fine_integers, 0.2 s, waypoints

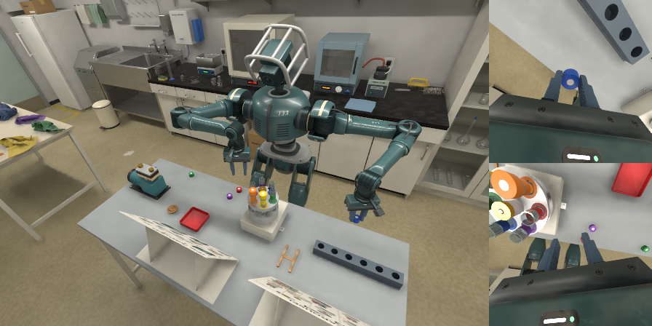R 360 -43 258, 1 0 -100, 42 -91 1, 41. L 284 452 130, 0 0 -100, 50 -86 0, 30. Base. Camera 1011 416 943, -65 -43 -63, -49 87 -8
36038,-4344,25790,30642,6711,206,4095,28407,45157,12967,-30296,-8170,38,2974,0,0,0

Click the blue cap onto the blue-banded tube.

34170,-8937,23437,30775,6178,51,4095,29249,40457,15253,-30788,-6036,93,55,23,0,0
